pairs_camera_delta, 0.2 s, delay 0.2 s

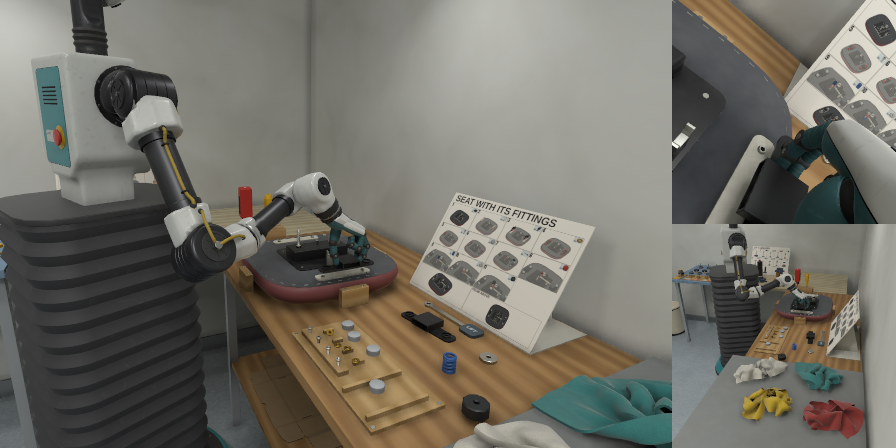R 29 92 1120, -2 97 26, 89 -10 44, 46, tips 16 16 124, 23 78 125, 7 78 125, -10 43 56, -22 42 51. Base. Camera 473, 2 -97 -26

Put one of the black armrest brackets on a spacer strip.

position x=-8 y=+7 z=+18 grip=-15 thumb thumb_x=+1 thumb_y=+25 thumb_z=-6 index index_x=-1 index_y=-12 index_z=-2 middle middle_x=+0 middle_y=-12 middle_z=-3 ring ring_x=+0 ring_y=+0 ring_z=+0 little little_x=+1 little_y=-1 little_z=+1 | base forward=+0 left=+0 turn_left=+0.0
